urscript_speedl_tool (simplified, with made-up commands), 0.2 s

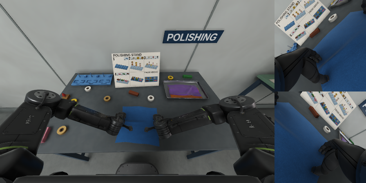R 121 616 260, 3 100 2, 6 -3 100, 49, tips 12 8 104, 18 70 105, 3 70 106, -10 71 102, -23 72 92. L -95 616 274, -2 100 2, -6 2 -100, 50, tips 12 -8 104, 18 -70 106, 3 -71 106, -11 -71 102, -23 -73 92. Base. Head 0 48. Camera 629, 0 74 67, 100 0 0

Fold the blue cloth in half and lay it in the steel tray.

right: speedl(in_tool([0.000, 0.000, 0.000, 0.00, 0.00, 0.00]), a=5)
right: rq_move(96)
right: set_thumb([0.000, 0.000, 0.000])
right: set_index([0.000, 0.000, 0.000])
right: set_middle([0.000, 0.000, 0.000])
right: set_ring([0.000, 0.000, 0.000])
right: set_little([0.000, 0.000, 0.000])
left: speedl(in_tool([0.000, 0.000, 0.000, 0.00, 0.00, 0.00]), a=5)
left: rq_move(97)
left: set_thumb([0.000, 0.000, 0.000])
left: set_index([0.000, 0.000, 0.000])
left: set_middle([0.000, 0.000, 0.000])
left: set_ring([0.000, 0.000, 0.000])
left: set_little([0.000, 0.000, 0.000])
set_base([0.000, 0.000, 0.00])
set_head([0.00, 0.00])
